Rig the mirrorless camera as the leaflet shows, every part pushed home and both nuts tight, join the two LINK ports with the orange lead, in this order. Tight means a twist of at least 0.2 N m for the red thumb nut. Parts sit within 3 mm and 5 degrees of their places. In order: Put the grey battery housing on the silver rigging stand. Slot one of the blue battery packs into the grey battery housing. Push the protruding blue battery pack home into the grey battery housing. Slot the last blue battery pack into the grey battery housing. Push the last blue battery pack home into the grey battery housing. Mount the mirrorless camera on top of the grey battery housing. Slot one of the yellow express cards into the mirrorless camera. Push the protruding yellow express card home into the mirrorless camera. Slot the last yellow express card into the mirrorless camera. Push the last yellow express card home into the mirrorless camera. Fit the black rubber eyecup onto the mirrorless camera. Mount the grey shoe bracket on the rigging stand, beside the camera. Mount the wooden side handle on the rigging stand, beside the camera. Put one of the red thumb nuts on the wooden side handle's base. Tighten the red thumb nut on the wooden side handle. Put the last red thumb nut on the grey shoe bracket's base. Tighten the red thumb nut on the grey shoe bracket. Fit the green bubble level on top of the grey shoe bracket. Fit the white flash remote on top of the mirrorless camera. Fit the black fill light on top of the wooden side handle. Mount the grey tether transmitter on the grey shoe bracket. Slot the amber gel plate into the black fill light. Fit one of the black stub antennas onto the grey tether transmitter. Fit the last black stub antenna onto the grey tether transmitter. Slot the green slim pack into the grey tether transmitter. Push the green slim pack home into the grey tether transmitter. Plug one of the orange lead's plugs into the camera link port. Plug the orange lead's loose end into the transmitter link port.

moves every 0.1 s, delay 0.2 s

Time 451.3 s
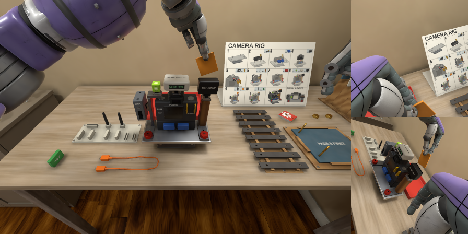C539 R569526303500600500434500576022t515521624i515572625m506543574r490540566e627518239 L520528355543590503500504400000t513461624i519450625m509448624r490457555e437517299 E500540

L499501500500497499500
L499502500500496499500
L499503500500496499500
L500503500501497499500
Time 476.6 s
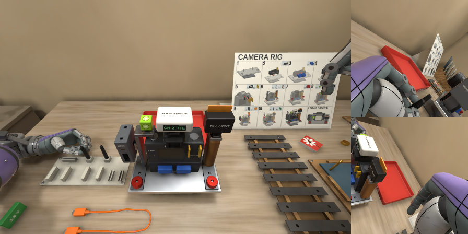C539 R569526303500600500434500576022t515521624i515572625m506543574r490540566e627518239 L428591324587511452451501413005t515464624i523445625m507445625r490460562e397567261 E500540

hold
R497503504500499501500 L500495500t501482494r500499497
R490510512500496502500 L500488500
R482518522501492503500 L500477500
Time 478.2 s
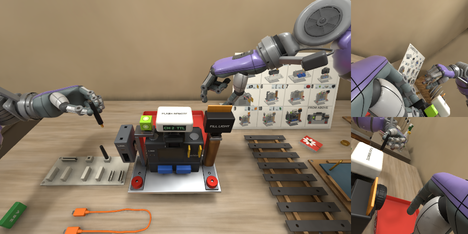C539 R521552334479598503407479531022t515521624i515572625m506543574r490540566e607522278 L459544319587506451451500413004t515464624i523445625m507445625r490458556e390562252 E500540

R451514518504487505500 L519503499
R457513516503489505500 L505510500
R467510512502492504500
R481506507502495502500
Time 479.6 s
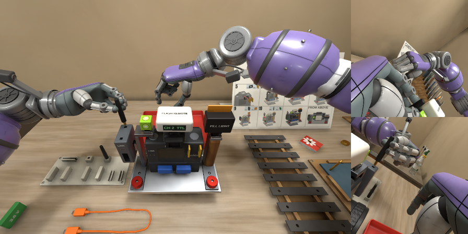C539 R495559343470595503405469507022t515521624i515572625m506543574r490540566e587529294 L468544319587506451451500413004t515464624i523445625m507445625r490458556e391563253 E500540

L500503500
L500503500
L501503500
L501503500
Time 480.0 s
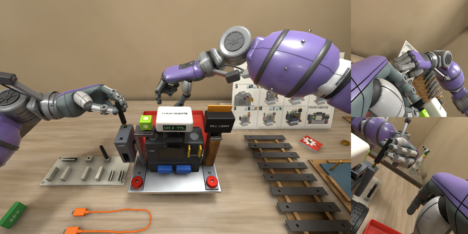C539 R495559343470595503405469508022t515521624i515572625m506543574r490540566e587529294 L468546319587507451451500413004t515464624i523445625m507445625r490458556e391564253 E500540

L500503500
hold
L500502500
hold
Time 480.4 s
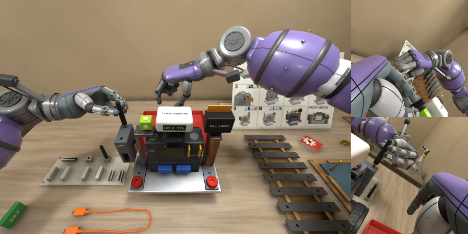C539 R495559343470595503405469508022t515521624i515572625m506543574r490540566e587529294 L468546319587507452451500413004t515464624i524445625m507445625r490458556e391564253 E500540

hold
L500501499t502473488i497513495m499514493r500499500
Lt503466482i496517492m498517490
L500503499t503466482m497518490
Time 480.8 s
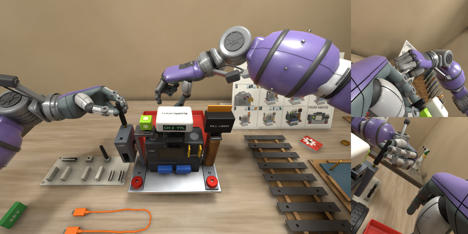C539 R495559343470595503405469508022t515521624i515572625m506543574r490540566e587529294 L468547319587507451451500413004t516464624i523445625m507445625r490458556e391564253 E500540

L501505500t503465481i498519491m496519489
L501506500i500520491
L500507500500501501500t503466482
hold
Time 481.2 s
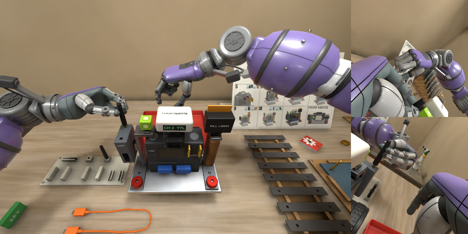C539 R495559343469595503405469508022t515521624i515572625m506543574r490540566e587529294 L469547319587506452451501413002t516462623i519445625m507445625r490457556e391565253 E500540

L500505499500500501500t501469484i498518492m498518490
Lt500473487i498515493m499515492
Lt503479489i498514494m499510495r500500501
hold
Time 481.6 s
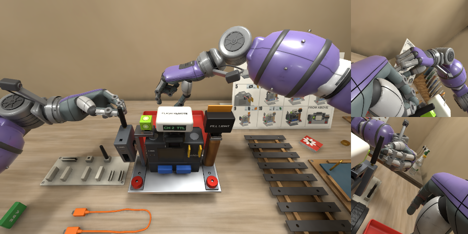C539 R495559343470595502405469508022t515521624i515572625m506543574r490540566e587529294 L469549318587507451451500413000t515454621i523449624m505452622r490457556e391565252 E500540

Lt502491496i497507497m501502499r500501503
Lt499511503i498492501m501488503r500501505
Lt498523506i498482503m501481504r500503507
Lt499525506i499484502m501480504r500502507
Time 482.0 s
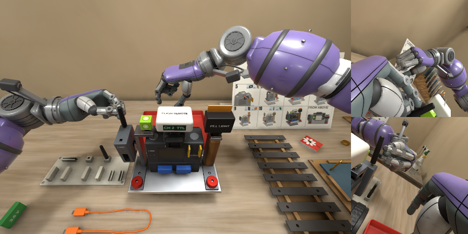C539 R495559343470595503405469508022t515521624i515572625m506543574r490540566e587529294 L469549318587507451451500413000t516449618i525450624m505453621r490458559e391565252 E500540

Li499489501
hold
Lr500500501
L499500500i500499500
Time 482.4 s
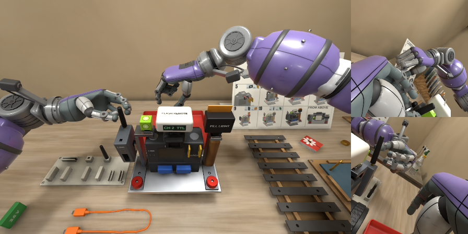C539 R495559343470595503405469508022t515521624i515572625m506543574r490540566e587529294 L469549318587507451451500413024t515473624i524434626m506434625r490460566e391565252 E500540

L497500501
L495499503
L493494505
L491488505
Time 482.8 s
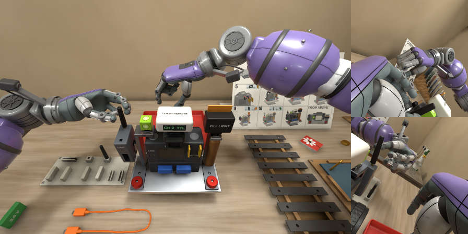C539 R495559343470595503405469508022t515521624i515572625m506543574r490540566e587529294 L468549319587507451451500413026t515474624i524433626m506433625r490460566e391565252 E500540

L491482505
L493478504
L495481503
L496486502
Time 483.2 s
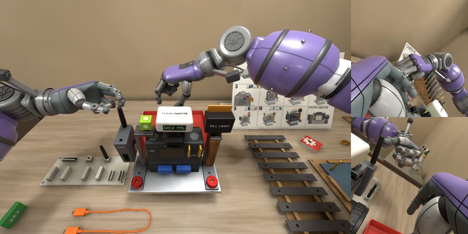C539 R495559343470595503405469508022t515521624i515572625m506543574r490540566e587529294 L464542321587507451451500413026t515474624i524433626m506433625r490460566e391562255 E500540

hold
hold
L500500500
hold
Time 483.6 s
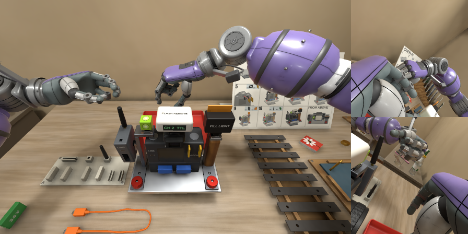C539 R495559343470595503405469508022t515521624i515572625m506543574r490540566e587529294 L463538321587507451451500413026t515474624i524433626m506433625r490460566e390561256 E500540

Lt500497500i500503500m500503500
L501498499503500505500t500495500i500506500m500505500
L503497498506500511500t500495500m500505500
L505494496510500517500t500495500i500506500m500505500
L506493494512500522500t500496500i500506500m500505500
L506492493514500524500t500496500i500506500m500505500e493472507
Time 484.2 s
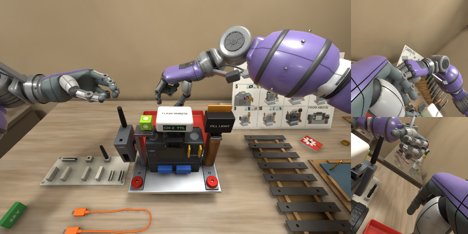C539 R495559343470595503405469508022t515521624i515572625m506543574r490540566e587529294 L464538321586519452451500413016t515469624i524439626m506438625r490460566e389556257 E500540

L506493494514500524500t500496500i500506500m500506500e495473508
L507493494514500524500t499495500i500506500m500506500
L508493493514500524500t499495500m500506500
L508494493513500524500t500495500
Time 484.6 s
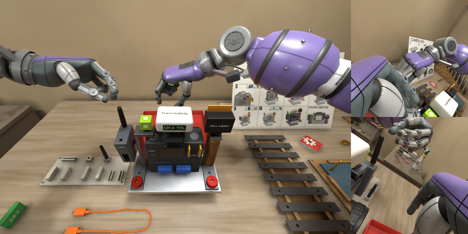C539 R495559343470595502405469508022t515521624i515572625m506543574r490540566e587529294 L466536319573555459451500413004t516464624i524446626m506445626r490460566e387546260 E500540

L509494493514500524500t500495500
L509494493514500524500t501495498i499503498m500503498
L509495492514500524500t501490496i498506498m500505497r500500498
L508495493513500524500t501490496r500500497
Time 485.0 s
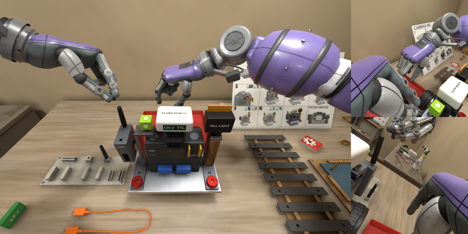C539 R495559343470595503405469507022t515521624i515572625m506543574r490540566e587529294 L468535316548583473451500413000t515459625i524449626m506449626r490460566e389538267 E500540

L509495493513500524500t500497499i499502499m500502499r500500497
L509497493513500523500r500500497
L508500493513501521500r500500497
L505504495508501514500r500499498
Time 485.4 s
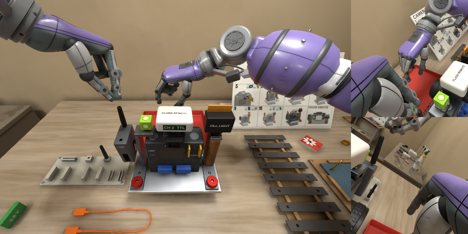C539 R495559343470595502405469508022t515521624i515572625m506543574r490540566e587529294 L471534314516598490451499413000t515459624i523450625m507450625r490460563e395529275 E500540

L502506498
hold
L500502500
hold
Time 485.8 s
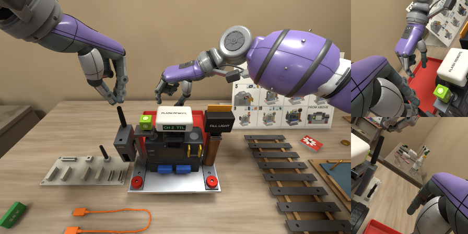C539 R495559343470595502405469507022t515521624i515572625m506543574r490540566e587529294 L472535313500600499451499413000t515459624i523450625m507450625r490459561e398527278 E500540

hold
hold
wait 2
L500502501
L500504501
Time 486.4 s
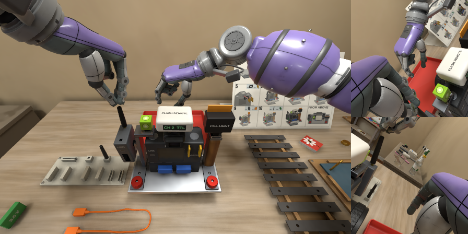C539 R495559343470595503405469508022t515521624i515572625m506543574r490540566e587529294 L472535313500600499451499413000t515459624i523450625m507450625r490459561e398527278 E500540

L500505501
L500505500
L500505500
L500504501
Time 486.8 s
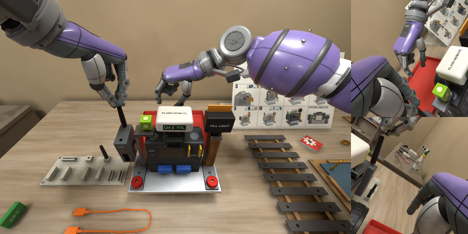C539 R495559343470595503405469508022t515521624i515572625m506543574r490540566e587529294 L472537313500600499451499413000t515459624i523450625m507450625r490459561e397528278 E500540

L500504501
L500505501
L499504501
L498501501
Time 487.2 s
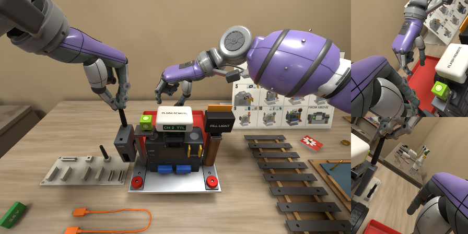C539 R495559343470595503405469508022t515521624i515572625m506543574r490540566e587529294 L472539313500600499451499413000t515459624i523450625m507450625r490459561e397529277 E500540

L498500502
L498500502
L497501502
L497501502
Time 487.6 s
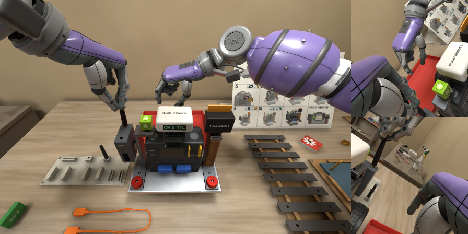C539 R495559343470595503405469508022t515521624i515572625m506543574r490540566e587529294 L471539314500600499451499413000t515459624i523450625m507450625r490459561e396529277 E500540

L498503502
R500500500 L500505501
L500506501
L500508500
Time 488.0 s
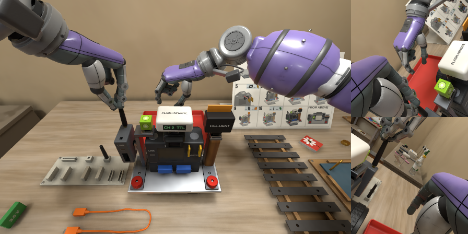C539 R495559343470595503405469507022t515521624i515572625m506543574r490540566e587529294 L470539315500600499451500413000t515459624i523450625m507451624r490459561e396530276 E500540

L500507501
L500505500
L501503500
hold
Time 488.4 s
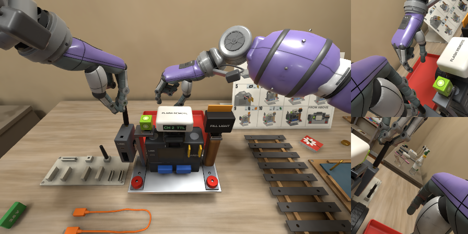C539 R495559343470595503405469508022t515521624i515572625m506543574r490540566e587529294 L470542315500600499451499413000t515459624i523450625m507450625r490459561e396531276 E500540

hold
hold
L498500500
L497501501
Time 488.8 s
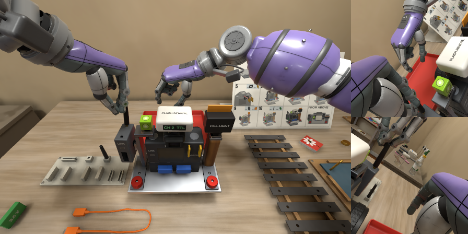C539 R495559343470595503405469508022t515521624i515572625m506543574r490540566e587529294 L471542315500600499451499413000t515459624i523450625m507450625r490459561e396531276 E500540

L497501501
L497500501
L497500501
L497500501
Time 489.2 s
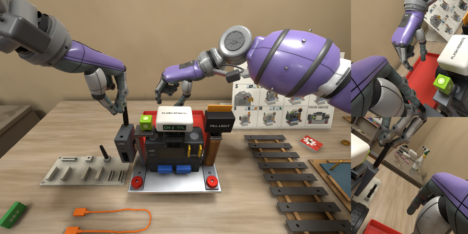C539 R495559343470595503405469508022t515521624i515572625m506543574r490540566e587529294 L469543315500600499451499413000t515459624i523450625m507450625r490459561e395532275 E500540

L498502501
L499504500
L500506500
L500506500
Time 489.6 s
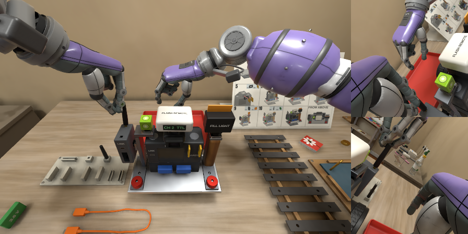C539 R495559343470595503405469508022t515521624i515572625m506543574r490540566e587529294 L469543315500600499451499413000t515459624i523450625m507450625r490459561e394532274 E500540

L500506500e496500496
L500506499
hold
hold
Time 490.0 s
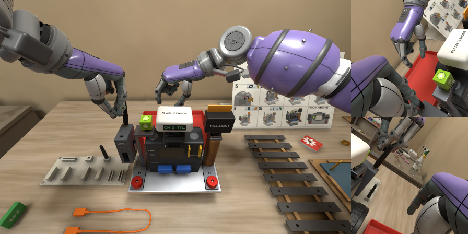C539 R495559343470595503405469507022t515521624i515572625m506543574r490540566e587529294 L469546315500600499451499413000t515459624i523450625m507450625r490459561e393532273 E500540

hold
L498500500
L497500500
L496501500
L496501500
